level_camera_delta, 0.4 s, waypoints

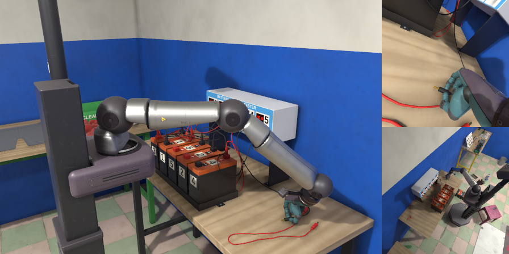R 343 686 957, -7 100 -1, -10 0 99, 0, tips 17 36 105, 19 56 107, 7 44 64, -10 41 57, -21 41 51. Base. Camera 1502, -1 32 95, 100 2 0

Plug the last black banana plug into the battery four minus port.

R502429511499495501500t504522485i505479483m500501499r499501499l500500500 B500500500
